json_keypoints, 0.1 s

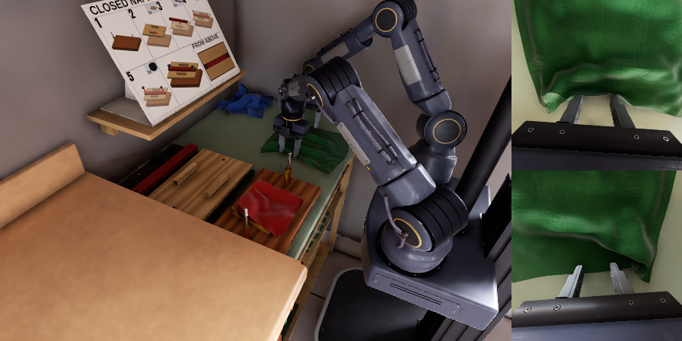R 486 -333 23, 0 -5 -100, 100 3 0, 44. L 486 -127 21, 0 0 -100, -99 10 0, 44. Base. Camera 161 797 680, 35 -71 -61, -89 -45 1
{"right": {"points": [486.2, -328.0, 143.3, 454.2, -334.5, 23.5, 518.1, -332.5, 23.4]}, "left": {"points": [485.9, -126.8, 140.6, 454.0, -123.4, 20.7, 517.7, -129.8, 20.6]}, "base": [0.0, 0.0, 0.000]}

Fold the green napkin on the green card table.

{"right": {"points": [486.2, -328.2, 143.4, 454.4, -334.6, 23.6, 518.2, -332.7, 23.5]}, "left": {"points": [486.2, -126.6, 148.8, 454.3, -122.2, 28.8, 517.8, -130.4, 28.7]}}
